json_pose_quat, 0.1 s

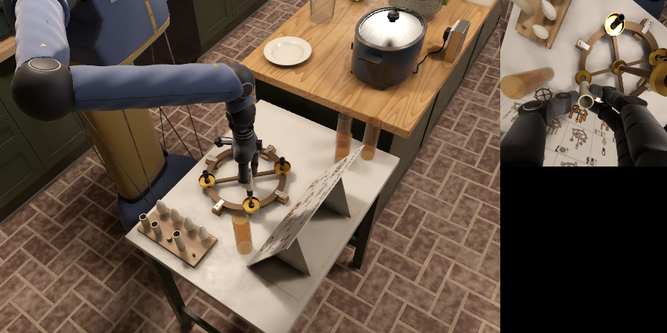R 717 -283 208, -1 2 -100, -32 95 2, 13, tips 0 -18 176, 15 18 178, -15 16 178. Base. Camera 1180 -1000 1255, -34 54 -77, 88 46 -7
{"arm": {"position": [0.717, -0.283, 0.208], "rotation": [0.004, 0.161, -0.987, -0.010], "gripper": 0.013, "thumb": [0.000, -0.018, 0.176], "index": [0.015, 0.018, 0.178], "middle": [-0.015, 0.016, 0.178]}, "base": [0.000, 0.000, 0.000]}

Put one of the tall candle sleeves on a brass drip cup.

{"arm": {"position": [0.718, -0.283, 0.195], "rotation": [0.003, 0.161, -0.987, -0.010], "gripper": 0.000, "thumb": [0.000, -0.008, 0.171], "index": [0.015, 0.008, 0.174], "middle": [-0.015, 0.008, 0.175]}}
